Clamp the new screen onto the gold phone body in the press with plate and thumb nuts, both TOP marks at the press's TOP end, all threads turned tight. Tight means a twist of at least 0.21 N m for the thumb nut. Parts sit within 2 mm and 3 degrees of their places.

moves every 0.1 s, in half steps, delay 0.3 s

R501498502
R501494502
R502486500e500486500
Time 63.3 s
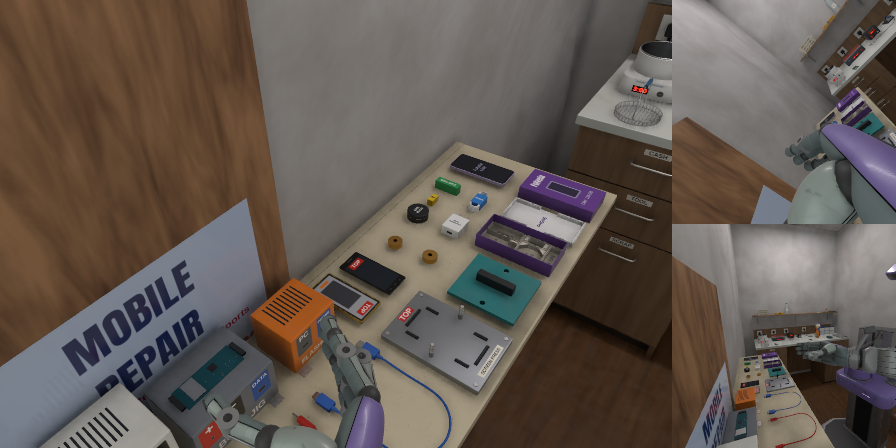C541 R486592311432498573573508568093t515490622i521603619m504605623r487605619l472601598e523603259

R502472500e500472498
R504458501e500460500
R503448503e500450500
R503438503e500440500
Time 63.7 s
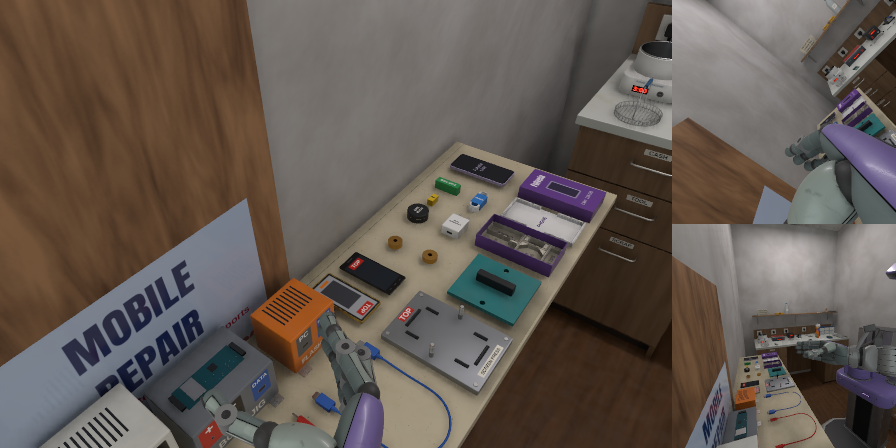C541 R486589311432498573573508568093t515490622i521603619m504605623r487605619l472601598e523600259

R501438502e498442500
R501446502e498448500
R501452502e498454500
R502452500e500452498
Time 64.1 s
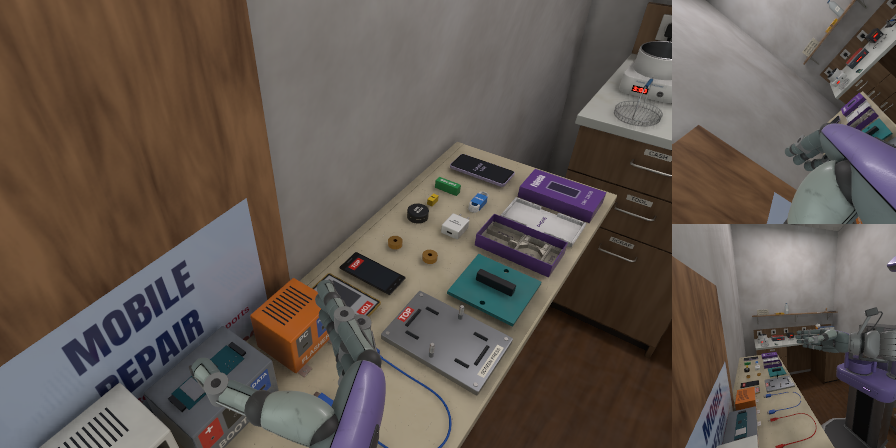C541 R486577311432498573573508568093t515490622i521603619m504605623r487605619l472601598e523589260

R502450500e499452498
R502450500e500450498
R503450503e500452500
R503452503e500452500
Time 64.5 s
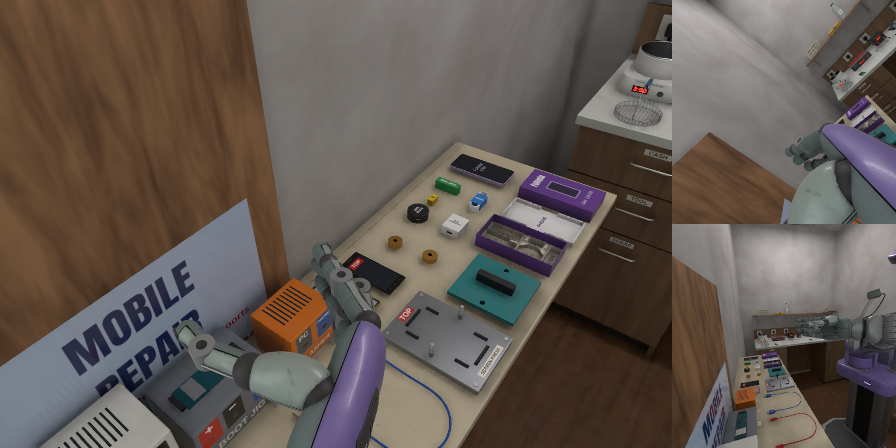C541 R486568311432498573573508568093t515490622i521603619m504605623r487605619l472601598e522579259

R501454502e500454500
R501460502e500460500
R501472502e500472500
hold
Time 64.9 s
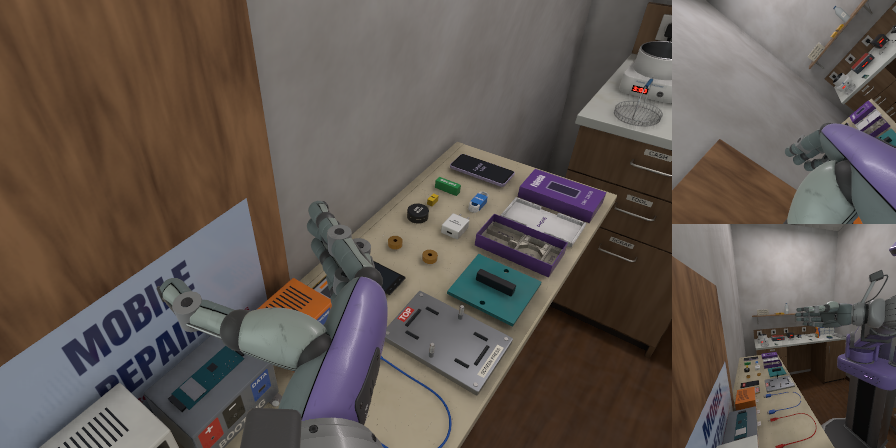C541 R486558311432498573573508568093t515490622i521603619m504605623r487605619l472601598e523569259

hold
hold
hold
hold
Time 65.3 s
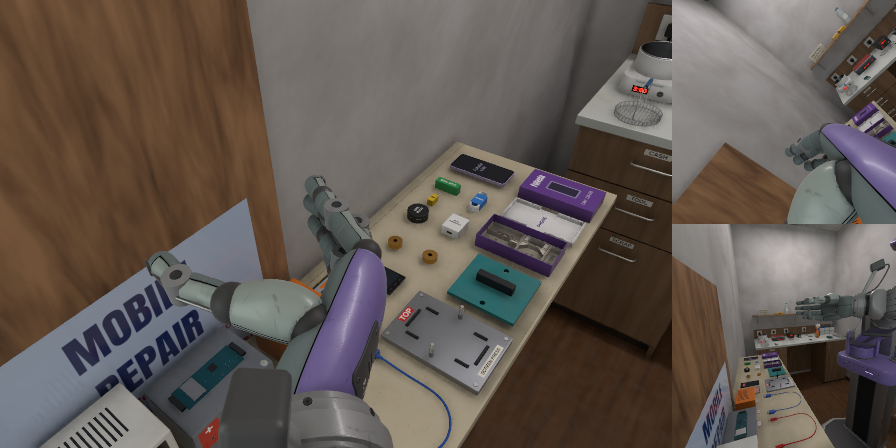C541 R486555311432498573573508568093t515490622i521603619m504605623r487605619l472601598e522566260

B499499500
B493493500
B483482500
B474472500
B468466499
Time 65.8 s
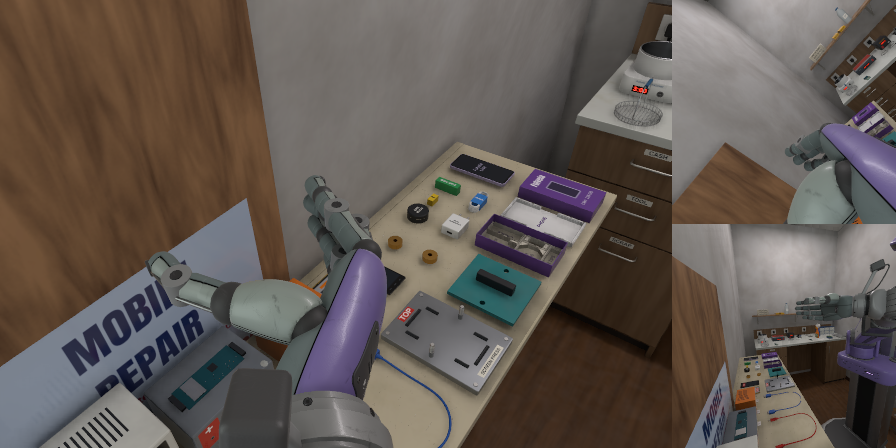C541 R486555311432498573573507568093t515490622i521603619m504605623r487605619l472601598e524566260

B468466499
B473472500
B483482500
hold
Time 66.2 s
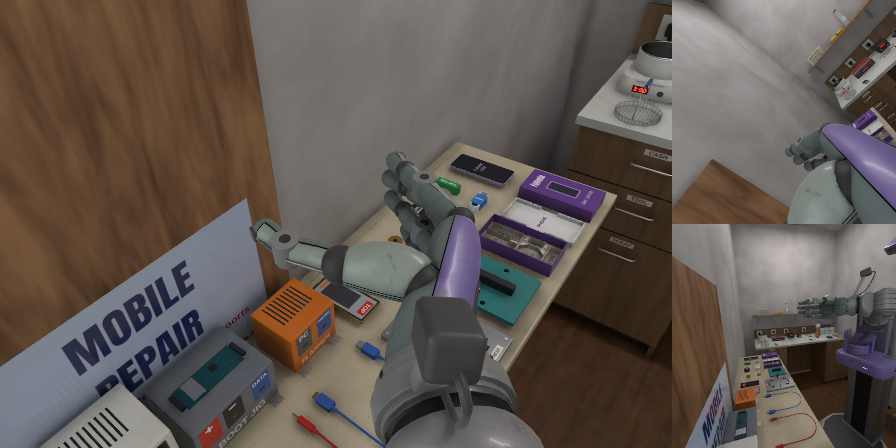C541 R505554319432498573573508568093t515490622i521603619m504605623r487605619l472602598e541566268

hold
hold
hold
hold
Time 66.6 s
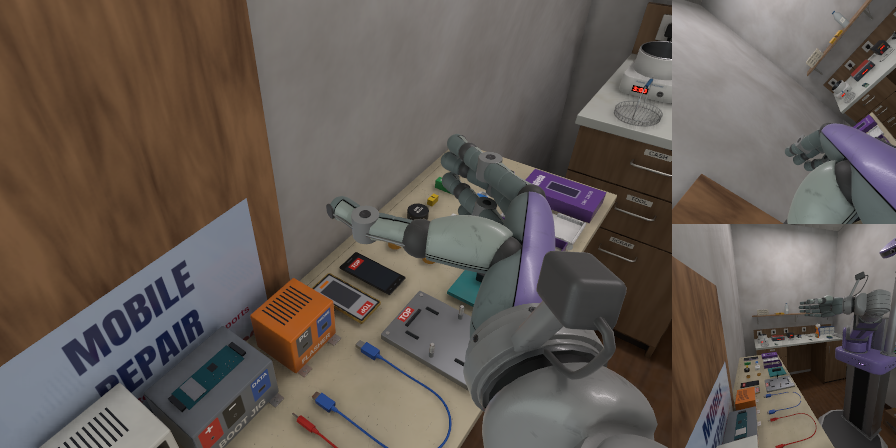C541 R510555321432498573573508568093t515490622i521603619m504605623r487605619l472602598e547566270

hold
hold
hold
hold
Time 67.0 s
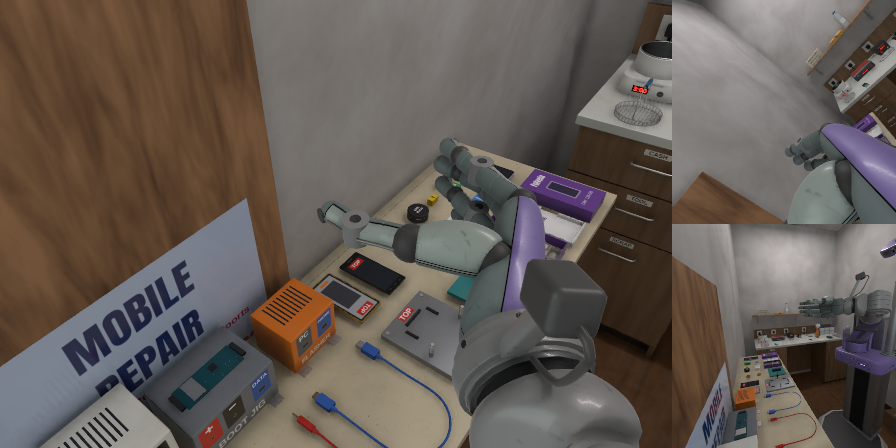C541 R510555321432498573573508568093t515490622i521603619m504605623r487605619l472602598e547566270

Ri501500500m501500500r500487503l500496502
Ri502500500r500461499l501477507
Rm502500500r502436478l506449499
Ri502500500r503442462l509441480
Rr503464461l508454468
Rr502487475
Rl502494488
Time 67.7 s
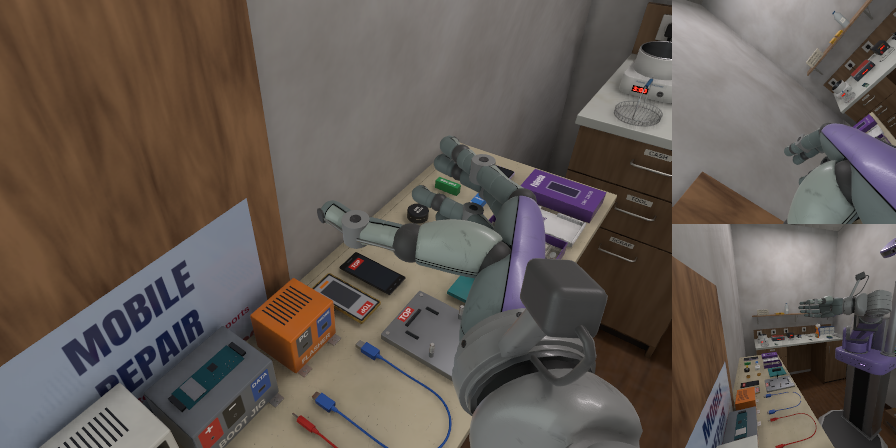C541 R510555321432498573573508568093t515490622i523603619m505605623r488555613l475567604e547566270

Rr501499496
R501498502r500499498l502499497
R497494505503496497500
R488490507506490493500
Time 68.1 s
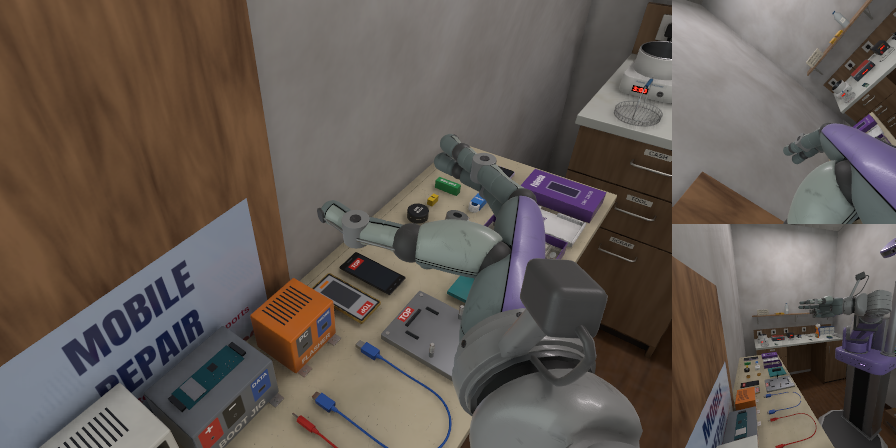C541 R510555321432498573573508568093t515490622i524603619m506605623r491532580l480533575e547566270

R479484509509486490500l501500498
R471480509514482485500
R463474507519476480500
R457470506526472478500
R454464503531468475500
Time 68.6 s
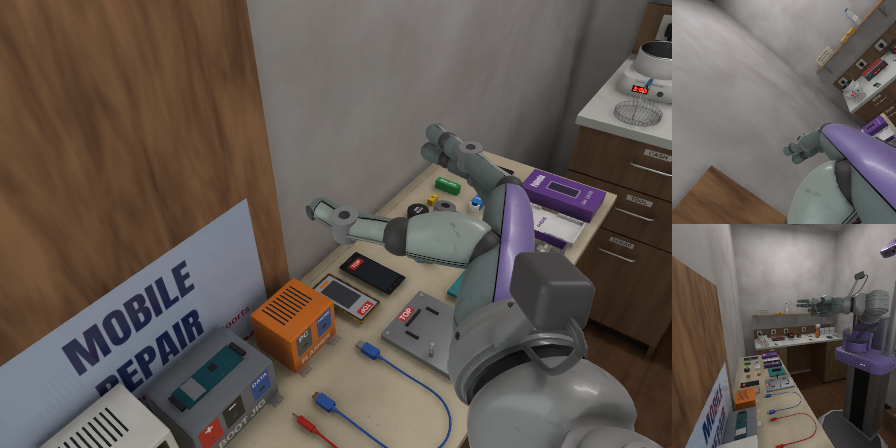C541 R506552322427499568568500573093t515490622i524603619m506605623r491531579l481532571e547566272

R451462496538464470500
R451460490544462466500
R451462482552462465500
R455464472559462463500
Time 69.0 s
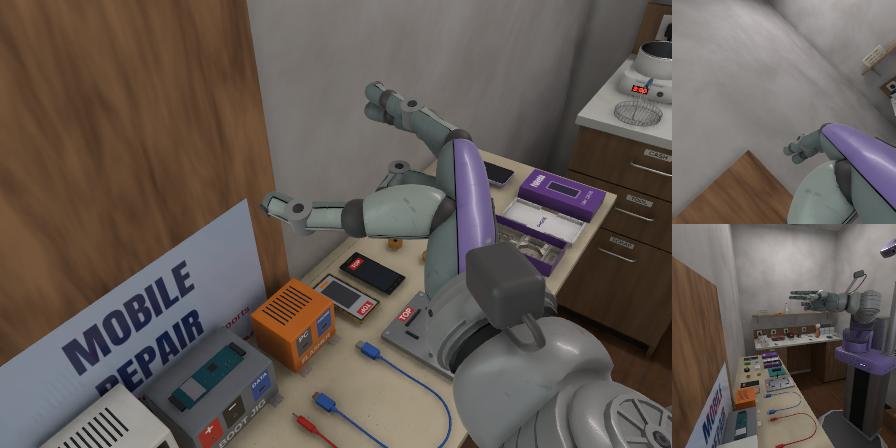C541 R496546322415501552551476583093t515490622i524603619m506605623r491531579l481532571e549566277

R460470461567460463500
R468476453573460465500
R479484445578462468500
R487496443586462470500
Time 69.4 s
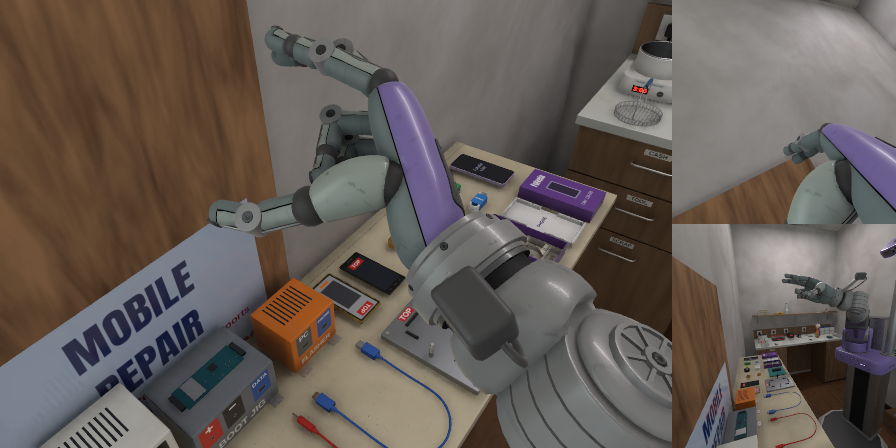C541 R486540316405509531519437575093t515490622i524603619m506605623r491531579l481532571e553565285

R491516452590466471500
R494540468594468470500
R499558477594468470500
R509576490592468471500
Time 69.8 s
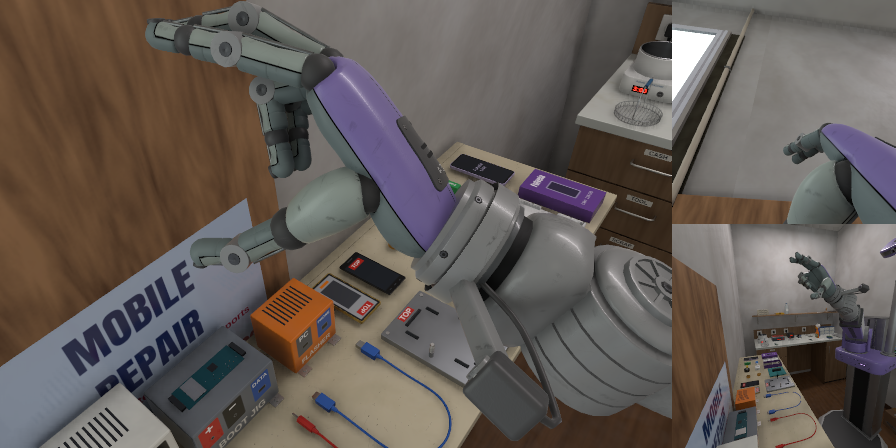C541 R481538305403519513486406530093t515490622i524603619m506605623r491531579l481532571e558566294

R507612529591472467500
R502658585588478454500
R510688632578484443500
R531698673561492439500
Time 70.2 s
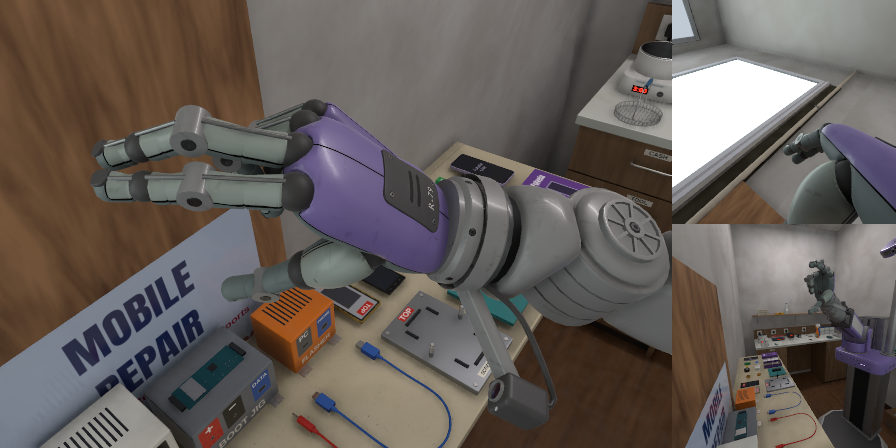C541 R481552300405531510468413463093t515490622i524603619m506605623r491531579l481532571e560570308

R555690693544502441500
R575680696533510440500
R591662679524510444500
R603648659517510447500
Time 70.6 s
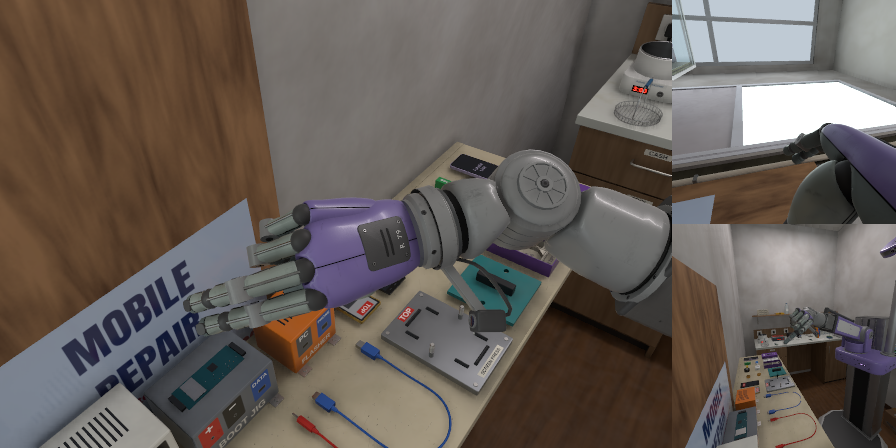C541 R483585324417552521452452427093t515490622i524603619m506605623r491531579l481532571e559577327

R608630638512508451500
R604608612507508456500
R593586589505506462500
R582568570503506470500
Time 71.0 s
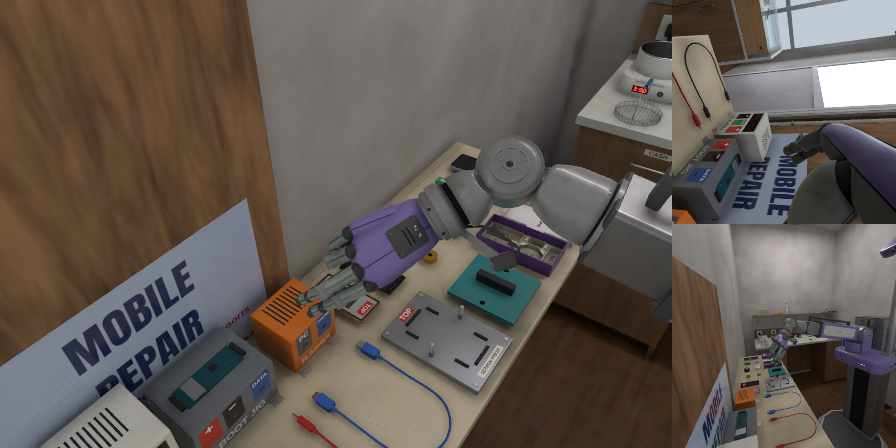C541 R503624364445575537436491424093t515490622i524603619m506605623r491531579l481532571e568592356

R562548548501504478500
R542530531500504484500
R521514515
R507504504
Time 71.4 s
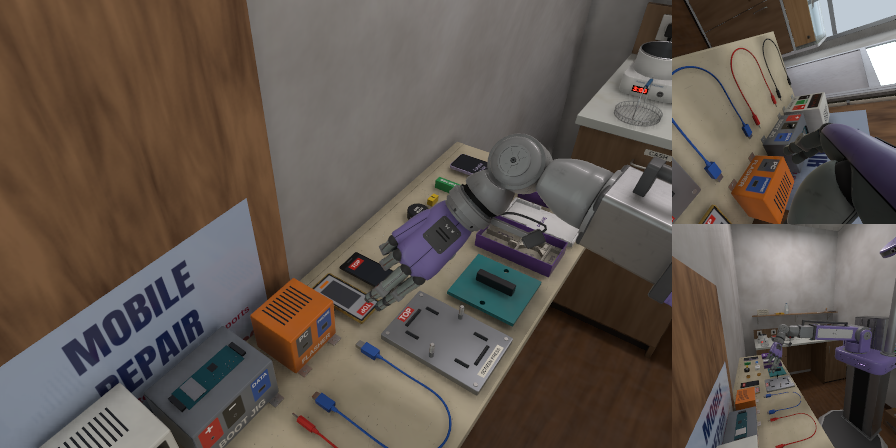C541 R522642382464584541433508426093t515490622i524603619m506605623r491531579l481532571e574598367

hold
hold
hold
hold
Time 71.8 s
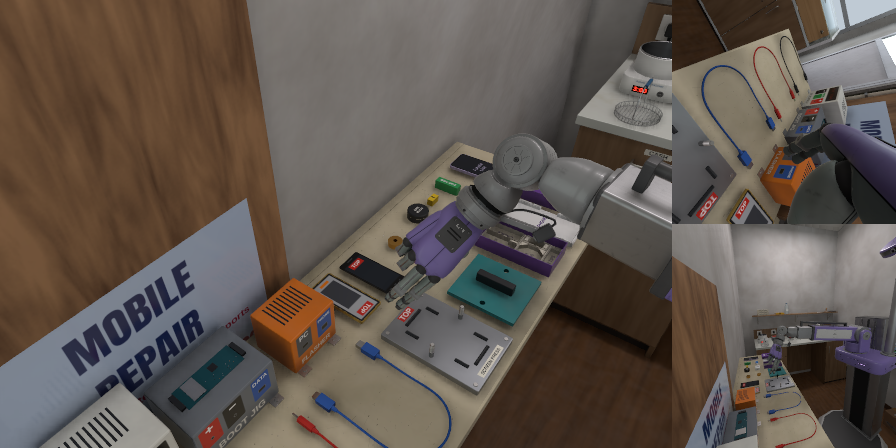C541 R526645385470586542433512427093t515490622i524603619m506605623r491531579l481532571e575599369

hold
R502496500
hold
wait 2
R492508508497500497500t500503500i500498501m500497500
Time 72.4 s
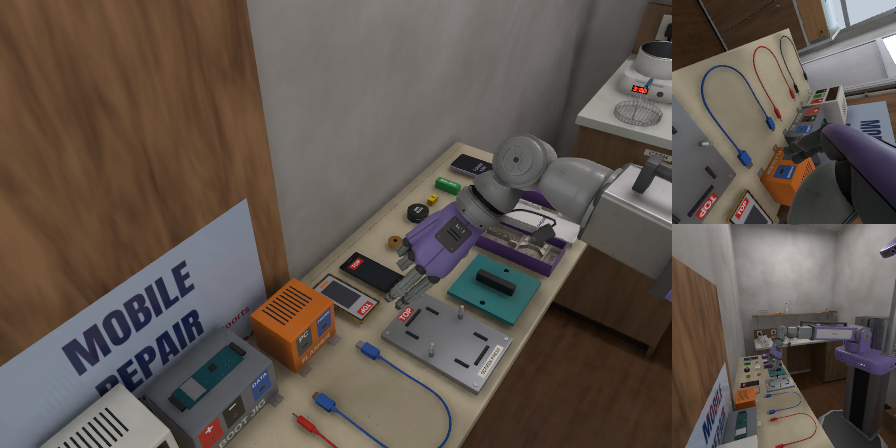C541 R526644385470586542433512427093t515490622i524603619m506605623r491531579l481532571e575598369

R477520519491498494500t500507500i500494502m500493500
R451538539482498489500t500510500i500492503m500490500
R433554555475498485500t500510500i500491503m500490500
R420566565471498483500t500512501i499495501m500494500r500500498l501500499
R418568566471496483500t500501500i500499500m500499500r500500499l501500500
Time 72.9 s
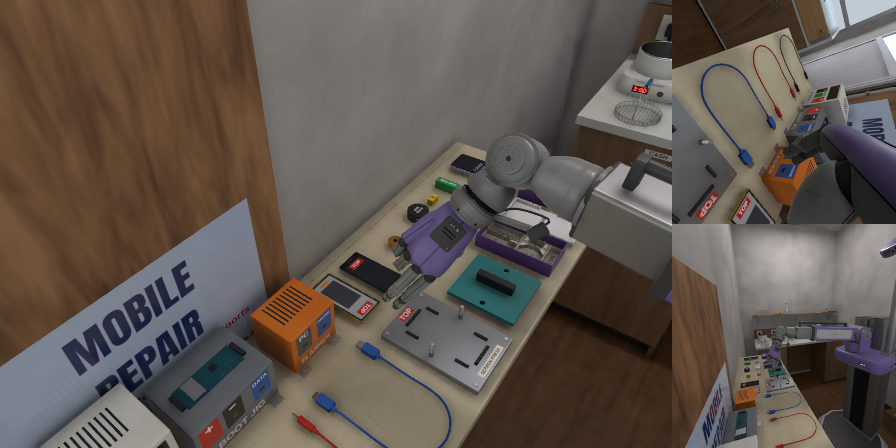C541 R524646387471587539434512426093t515493622i524601620m506602623r491531579l481532571e572599372

R421566563475496485500t500501500i500498500m500498500
R431560555479498486500t500510499i500493501m500493500r500500498l501500499
R442550541484500490500t500499499i500499500m500499500r500501500l501500501
R453540530487500493500t500498500i500501500r500500501
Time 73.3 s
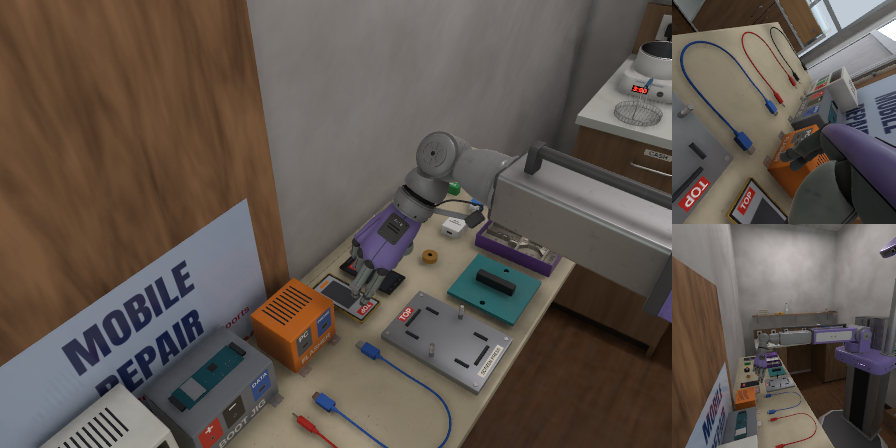C541 R507661399483597519437504423075t515504623i524594622m506594623r491531578l482532570e545611398

R469526517493498496500t500494500m500503500r500500501
R483516510i500501500
R493506502500500500500
hold
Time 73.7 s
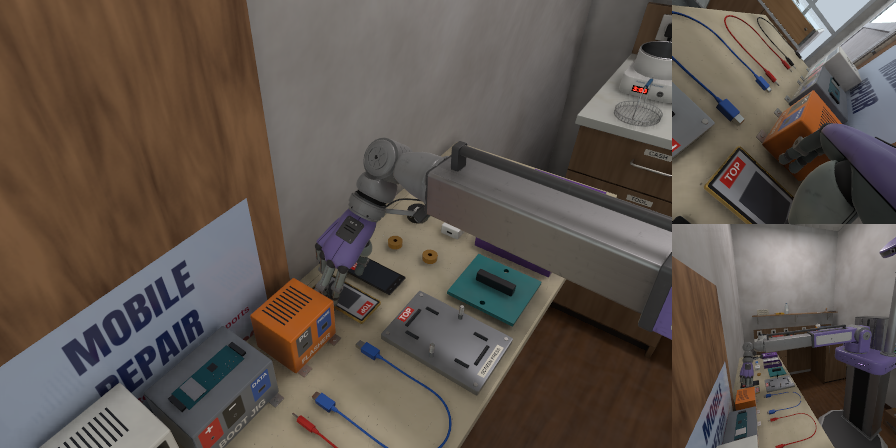C541 R495671407490599508437500422073t515504622i524592622m506592623r491532579l482532571e532620410

hold
R500510500t500502500i500498500m500499500
R500520502500502500500t500505500i500495501m500495500
R500522500
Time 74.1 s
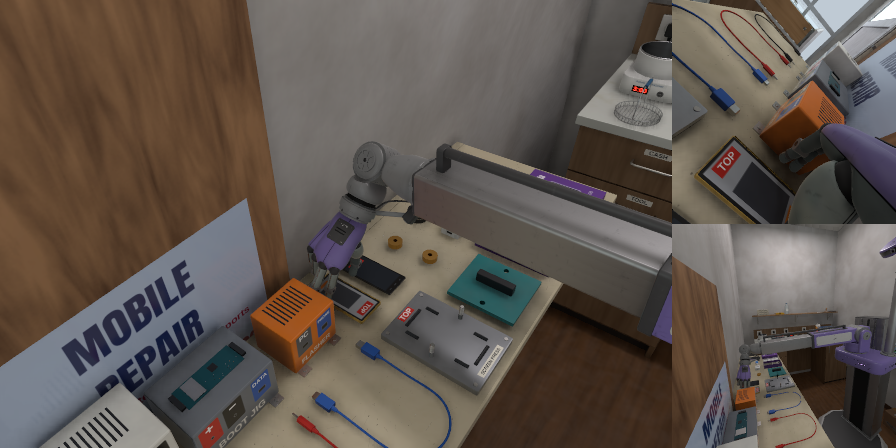C541 R494673408490599507438500422074t515503622i524592622m506592623r491532579l482532571e531621411

R502516500t500504500i500494501m500495500
Rt500503500i500496500m500495500
Ri500498500m500495500
R502498499t500502500m500495500
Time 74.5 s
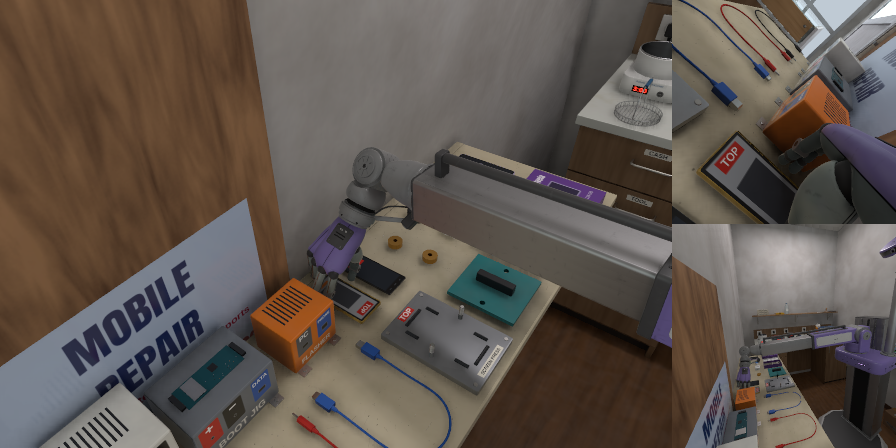C541 R493677408491599507437500422066t515507622i524588623m506587623r491532579l482532571e531624411

Rt500503500m500495500
Rt500503500m500495500
Rt500501500i500505500m500499500
Rt500510499i499500500m500495499r500499497l501500498
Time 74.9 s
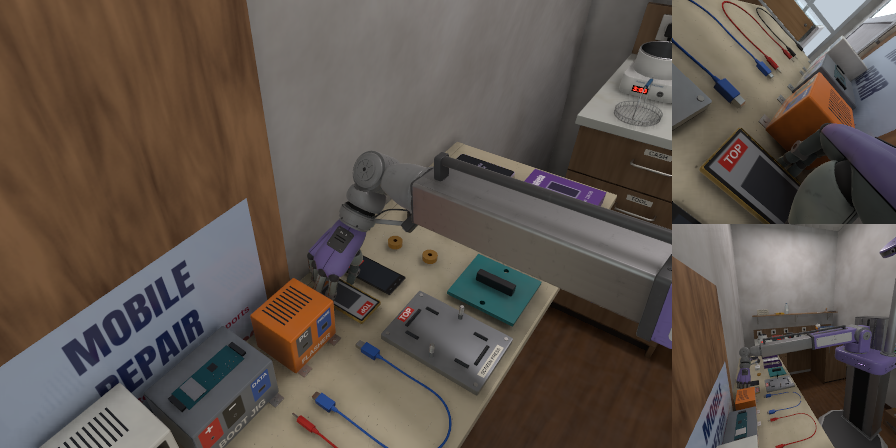C541 R494678408491599507437500422059t515510622i524585623m506582623r491532579l482532571e531625411

Rt501520497i499494501m500490498r500499496l501499497
Rt501526495i499489501m500486497r500499496l502499496
Rm500485496r500499496l502499496
Rt501524495i500492500m500483496r500499496l502499496
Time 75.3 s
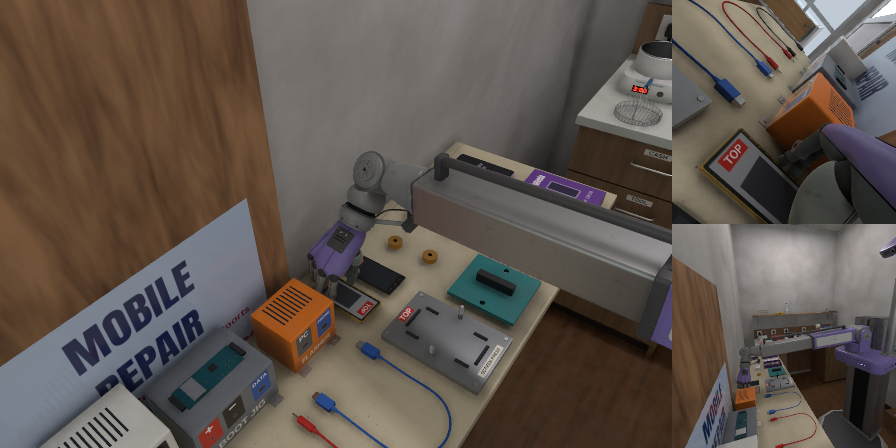C541 R494678408491599507437500422059t515511622i524587623m506581623r491531578l482532571e531625411

Rr500499496l501499496
Rr500499496l501499496
Rr500499496l501500496
Rt500524494r500499496
